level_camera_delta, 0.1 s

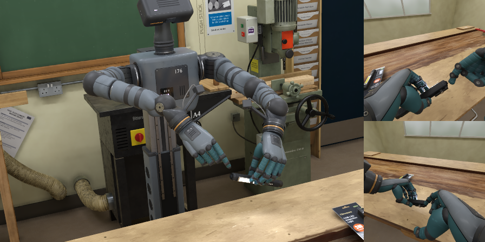R 71 564 1385, 52 82 23, 35 4 -94, 41, tips 15 8 124, 15 86 125, 6 44 74, -10 40 66, -22 39 60. L 155 612 1353, -52 85 -10, -22 -2 98, 14, tips 14 -28 125, 21 -58 126, 4 -57 125, -13 -56 121, -27 -54 109. Camera 710, -2 30 95, 100 7 0

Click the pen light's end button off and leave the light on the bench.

R495501498504501487501t500500500i500500500m500500500r500500500l501500500 L500500500500500500486t501478493i500510496m500505498r500503499l499501501
